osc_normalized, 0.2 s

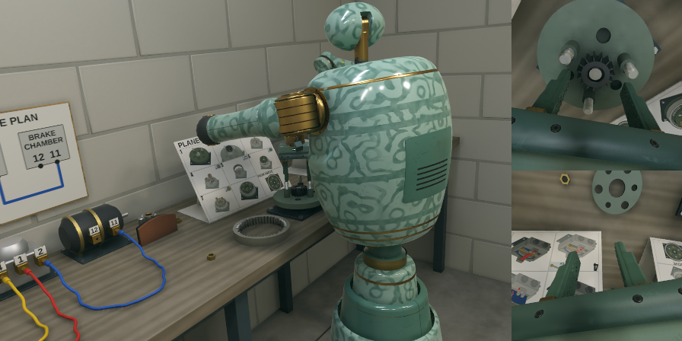R 507 -252 258, 0 0 -100, -54 84 0, 46. L 335 48 111, 1 -1 -100, 70 71 0, 66. Base. Camera -778 899 557, 82 -50 -28, -54 -83 -9

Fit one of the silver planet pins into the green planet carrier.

[-0.007, -0.253, -0.132, -0.007, 0.009, 0.035, 0.16, 0.049, 0.183, 0.101, -0.003, -0.002, -0.154, -0.20, 0.000, 0.000, 0.000]
